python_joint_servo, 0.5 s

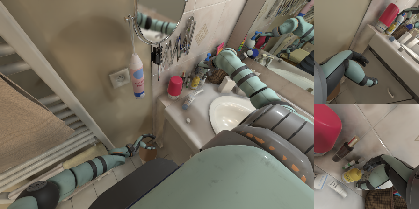R joints -3 57 16 89 75 -69 13, 407 -588 938, 0 -8 -100, 99 -10 1, 41, tips 12 12 104, 20 66 105, 6 66 105. L joints 46 4 -104 54 31 23 100, 275 -178 762, -56 -77 -29, -83 50 25, 50, tips 13 -8 105, 18 -71 106, 3 -70 105. Torso joints 336. Camera 76 -45 1456, 47 -34 -82, -56 -83 2
right.servo_j([-0.059, 1.002, 0.271, 1.552, 1.305, -1.204, 0.234])
right.gripper.move(0.041)
right.move_thumb(0.012, 0.012, 0.104)
right.move_index(0.020, 0.066, 0.105)
right.move_middle(0.006, 0.066, 0.105)
left.servo_j([0.811, 0.078, -1.807, 0.945, 0.533, 0.403, 1.754])
left.gripper.move(0.050)
left.move_thumb(0.013, -0.008, 0.105)
left.move_index(0.018, -0.071, 0.106)
left.move_middle(0.003, -0.070, 0.105)
torso.move(0.336)

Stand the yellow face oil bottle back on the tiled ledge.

right.servo_j([-0.348, 0.974, 0.400, 1.941, 0.970, -1.249, 0.397])
right.move_thumb(0.013, 0.012, 0.104)
left.servo_j([0.814, 0.080, -1.806, 0.948, 0.534, 0.400, 1.755])
left.move_middle(0.003, -0.071, 0.105)
torso.move(0.335)
